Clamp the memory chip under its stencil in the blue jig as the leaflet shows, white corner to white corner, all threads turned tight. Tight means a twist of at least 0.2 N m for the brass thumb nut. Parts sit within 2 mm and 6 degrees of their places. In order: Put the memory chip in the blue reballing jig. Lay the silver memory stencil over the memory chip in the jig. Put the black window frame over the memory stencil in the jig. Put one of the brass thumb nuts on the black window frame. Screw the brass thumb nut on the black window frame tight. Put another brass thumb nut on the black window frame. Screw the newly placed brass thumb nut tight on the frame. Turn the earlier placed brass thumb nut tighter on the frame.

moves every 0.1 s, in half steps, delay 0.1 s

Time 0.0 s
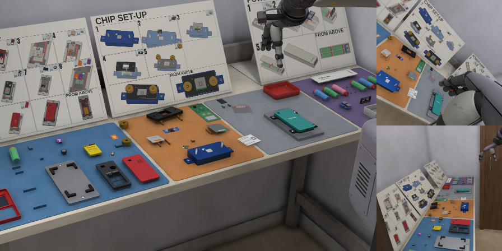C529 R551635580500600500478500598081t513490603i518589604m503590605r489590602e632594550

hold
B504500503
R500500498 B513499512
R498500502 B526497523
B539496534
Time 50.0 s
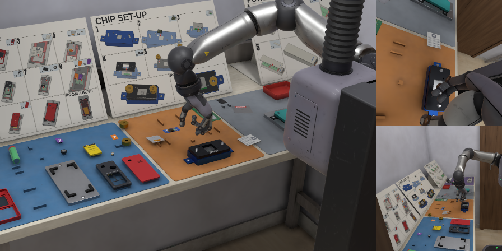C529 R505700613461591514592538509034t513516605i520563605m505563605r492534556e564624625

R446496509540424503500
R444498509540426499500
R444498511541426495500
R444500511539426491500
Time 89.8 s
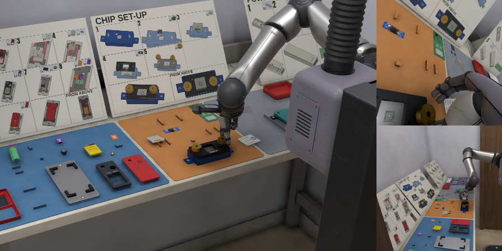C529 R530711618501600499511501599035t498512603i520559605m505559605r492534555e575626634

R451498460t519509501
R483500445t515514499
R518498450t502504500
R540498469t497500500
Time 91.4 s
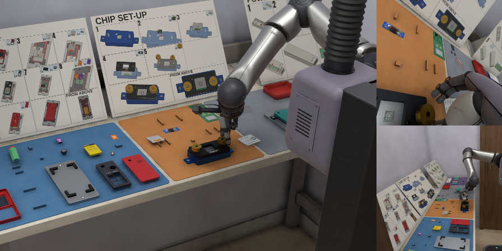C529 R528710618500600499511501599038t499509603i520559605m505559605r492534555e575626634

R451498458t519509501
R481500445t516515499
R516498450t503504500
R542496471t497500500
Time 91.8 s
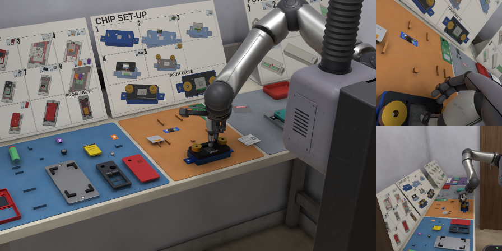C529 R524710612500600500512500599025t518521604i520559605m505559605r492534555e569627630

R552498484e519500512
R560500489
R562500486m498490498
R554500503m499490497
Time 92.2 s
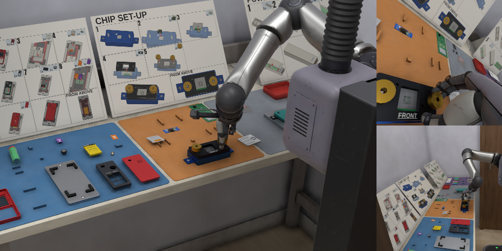C529 R532710611500600500512500599032t513520604i522567606m505561606r492534555e573626633

R538500537i498490499m500497499
R511500558m501500500
R482500550i500499500m501502501
R470500527
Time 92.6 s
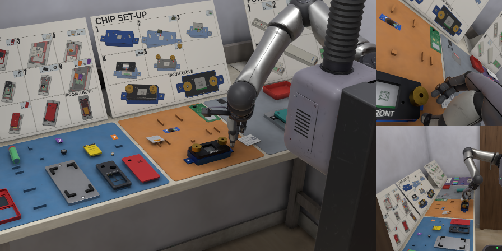C529 R536710617500600499512501599026t513520604i520558605m505558605r492534555e579625636

R475498507
hold
hold
Rt506500501
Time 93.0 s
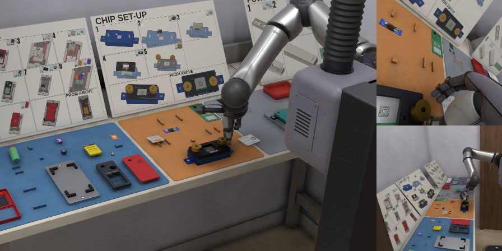C529 R533710618500600499512500599027t508519604i520559605m506559605r492534555e578625635

hold
R492498499t507501501
R476498501t508501500
R455496502502500500500t509501500
R439496504t511502500
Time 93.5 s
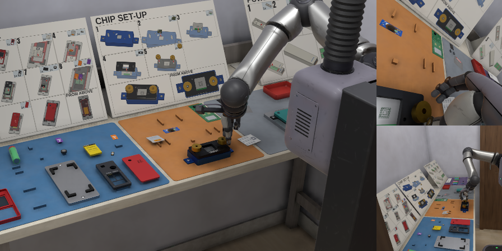C529 R532710619501600500511500599029t504517604i520559605m506559605r492534555e577625635

R434496500t516503500
R441498474t521510500
R468502448t513514499
R505500442t498503500
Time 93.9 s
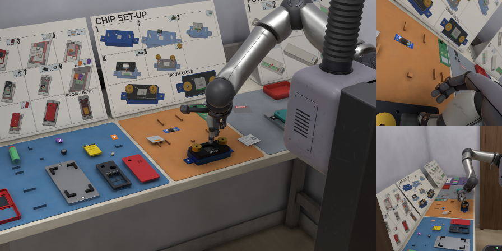C529 R522710616501600500511500599026t520520604i520559605m506559605r492534555e570627631

R531498458t493499500
R547498480
R556500491m499499500
R564500490t498499500m498494499
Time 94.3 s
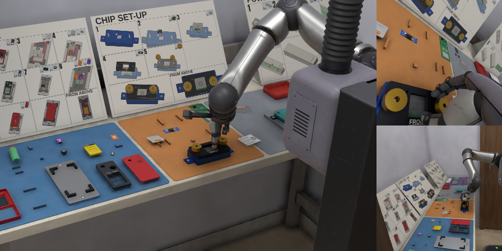C529 R527710611500600501511499599031t514519604i520559605m508568607r492534555e570626631

R562500492m497489498e526500517
R548500518m498490497
R526500550i497490499m499497499
R497500556m500501500
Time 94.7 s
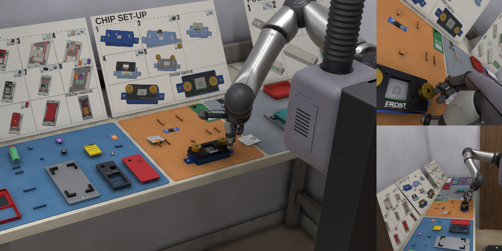C529 R536710613500600500511500599027t513519604i520560605m505557604r492534555e576625634

R471500539i500499500
R456500517
R447498505t500501500
R441498505t506502500i500501500
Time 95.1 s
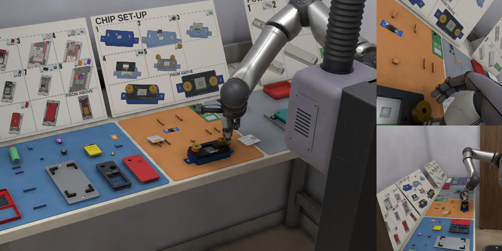C529 R531710618501600500511500599030t503516603i520559605m505559605r492534555e576625634

R437498502t512504501
R446498477t517510501
R468500450t513515500
R503500442t502504500
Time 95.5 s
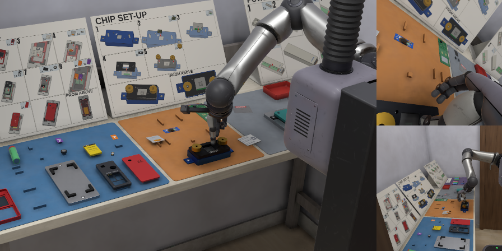C529 R523710616501600500512500599026t516520604i520559605m505559605r492534555e570627631

R530498457t497500500
R547498478t496498500
R556500491m500499500
R566500490t499499500
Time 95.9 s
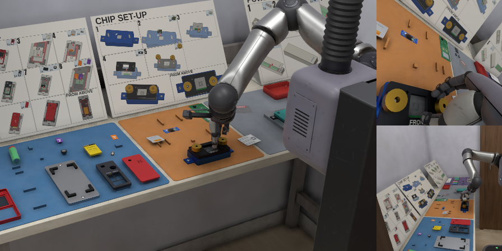C529 R527710611500600501511499599031t513520604i520559605m507568606r492534555e570626631

R562500492m498489498
R548500518i498494499m498490498
R526500550i498490499m499497499
R497498556i499494499m500501500e538500521
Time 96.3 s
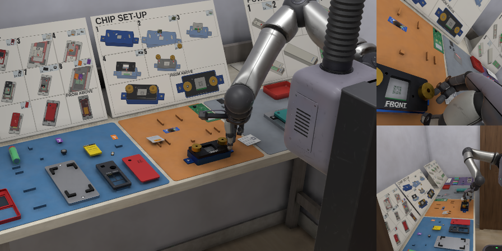C529 R536710613500600501511499599026t513519604i520560605m505557605r492534555e576624634

R471500539i500499500
R454500516
R447498507
R441498505
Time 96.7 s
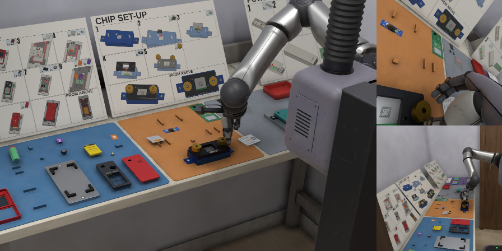C529 R531710618501600500511500599029t502517604i520559605m505559605r492534555e576625634

R437498504t513500501i500503500m500503500
R447500491t518505501
R468502480t520511500
R514502471t505505499
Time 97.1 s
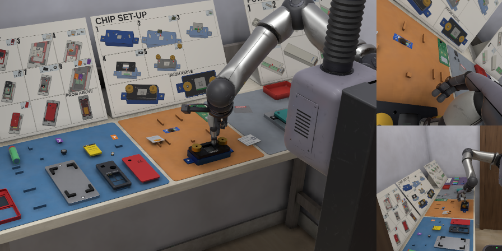C529 R523711617501600500511500599032t515517604i520561605m505561605r492534555e571627632

R545498475500494502500t498501500
R544498485500460502500
R527502493500428500500t496499500
R508502497500432500500t498499500
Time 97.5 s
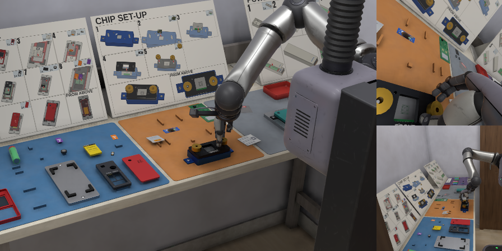C529 R529711615500600500494500600031t514518604i520561605m505562605r492534555e575624633

R502500498500458500500
R500498498500484500500
hold
hold
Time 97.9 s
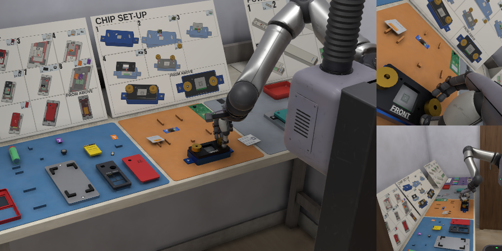C529 R529711614500600500476500597032t513517604i520561605m505562605r492534555e578622634

hold
R500500496
R503502494t500503500i500496500m500497500
Rt500504500m500496500
Ri500496500
Rt500504500i500496500m500496500
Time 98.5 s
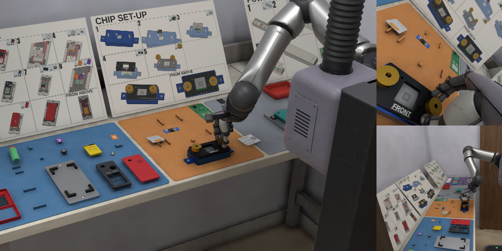C529 R529711614500600500476500597026t513520604i520558605m505559605r492534555e578622634

Ri500496500m500496500
Rt500503500i500496500m500496500
Rt500504500i500501500m500501500
Rt500509498i500496499m500496499r500500499
Rt502520494i499491497m500491497r500500497
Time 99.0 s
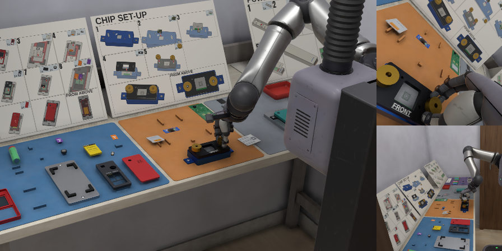C529 R530711614500600500476500597021t513522604i520556605m505557605r492534555e578622634

Rt503527489i498485495m499486494
R500500500500502500500
R500498500500514500500t503527489i498485495m499486494r500500498
R500498500500530500500r500500498
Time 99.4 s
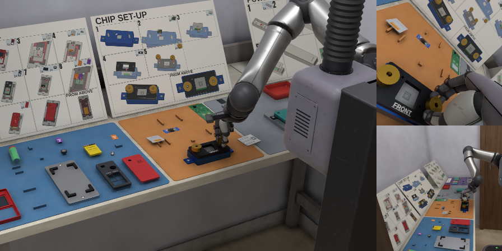C529 R530711614500600500478500597017t513524604i520554605m504555604r492534552e578623634

R500498500500542500500r500500498
R500498500500548500500r500500498
R500498500500550498500e478520495
R502500500500552498500t506528488r500500498
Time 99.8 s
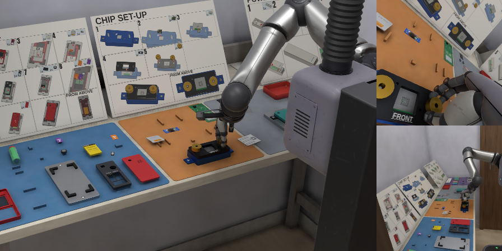C529 R529711614500600500503500600017t510524604i521552605m504555605r492534550e574625633

R502500498502552500500
R502498498502552500500
R502498498500552500500t509528488r500501499
R502498498500552500500
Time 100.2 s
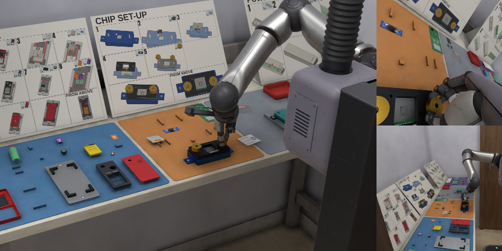C529 R529711614500600500535500594017t509524604i521552605m504555605r492535548e571628632

R502500498500552500500
R502498498500550500500t510527488r500501499
R502498498500546500500
R502498498500542500500
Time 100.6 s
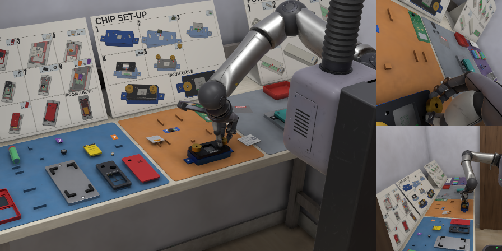C529 R529711614500600500557500582017t509525604i521552605m504555605r492536547e569631631

R502498498500540500500
R502498498500538500500t512528488
R502498498500538500500
R502498498500536500500e493494493
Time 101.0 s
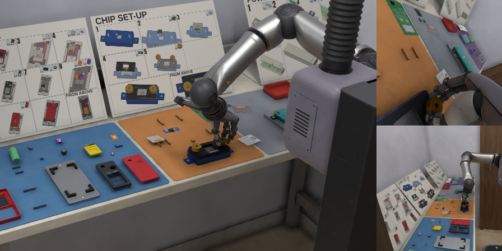C529 R529711614500600500573500568017t509524604i521552605m504555605r492536547e568633631

R502498498500526500500
Rt513528488i496486495
hold
hold
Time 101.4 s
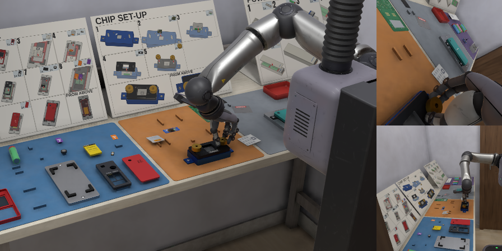C529 R529711614500600500580500560017t509524604i521552605m504555605r492536547e567632630

R504498499500490500500t514526489i496487495m500487495
R506498499500480502500t512519494i498491497m500491497
R506498499500480502500t504507499i499497499m500497499
Rt499500500i501500500m500501500
